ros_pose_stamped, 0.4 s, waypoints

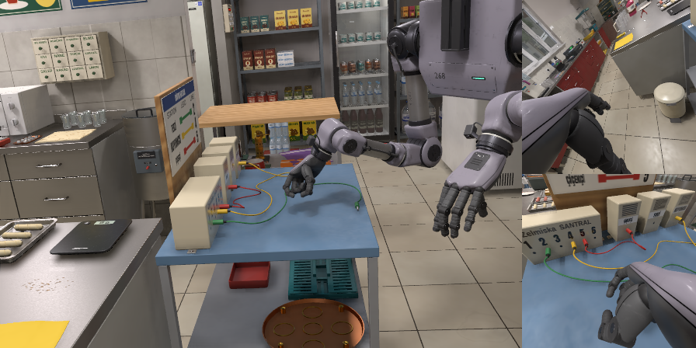R 419 -292 68, 43 36 -83, 25 -93 -27, 11, tips 16 28 108, 22 65 110, 5 44 74, -11 40 66, -27 38 60. L 412 290 186, 0 0 -100, -100 0 0, 96, tips 15 12 123, 26 -105 124, 5 -106 125, -16 -106 122, -40 -102 103. Base. Camera 1168 897 596, -45 -84 -30, -87 49 -9
right_pose: {position: {x: 0.4189, y: -0.2922, z: 0.0679}, orientation: {x: -0.952, y: -0.087, z: -0.243, w: 0.166}}
right_gripper: {position: 0.0109}
right_thumb: {thumb_x: 0.0155, thumb_y: 0.0283, thumb_z: 0.1083}
right_index: {index_x: 0.0225, index_y: 0.0647, index_z: 0.1098}
right_middle: {middle_x: 0.0050, middle_y: 0.0436, middle_z: 0.0740}
right_ring: {ring_x: -0.0113, ring_y: 0.0400, ring_z: 0.0656}
right_little: {little_x: -0.0271, little_y: 0.0377, little_z: 0.0595}
left_pose: {position: {x: 0.4124, y: 0.2895, z: 0.1861}, orientation: {x: 0.707, y: -0.707, z: 0.000, w: 0.001}}
left_gripper: {position: 0.0960}
left_thumb: {thumb_x: 0.0150, thumb_y: 0.0120, thumb_z: 0.1231}
left_index: {index_x: 0.0259, index_y: -0.1054, index_z: 0.1244}
left_middle: {middle_x: 0.0050, middle_y: -0.1062, middle_z: 0.1253}
left_ring: {ring_x: -0.0161, ring_y: -0.1063, ring_z: 0.1217}
left_little: {little_x: -0.0397, little_y: -0.1020, little_z: 0.1032}
base: {forward: 0.0000, left: 0.0000, turn_left: 0.000}

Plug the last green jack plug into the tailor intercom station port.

right_pose: {position: {x: 0.2972, y: -0.2780, z: 0.0512}, orientation: {x: -0.910, y: -0.317, z: -0.219, w: 0.153}}
right_gripper: {position: 0.0106}
right_thumb: {thumb_x: 0.0148, thumb_y: 0.0285, thumb_z: 0.1084}
right_index: {index_x: 0.0227, index_y: 0.0648, index_z: 0.1097}
right_middle: {middle_x: 0.0050, middle_y: 0.0435, middle_z: 0.0734}
right_ring: {ring_x: -0.0116, ring_y: 0.0399, ring_z: 0.0650}
right_little: {little_x: -0.0271, little_y: 0.0377, little_z: 0.0590}
left_pose: {position: {x: 0.4124, y: 0.2894, z: 0.1860}, orientation: {x: 0.707, y: -0.707, z: 0.000, w: 0.000}}
base: {forward: 0.0001, left: -0.0001, turn_left: 0.000}
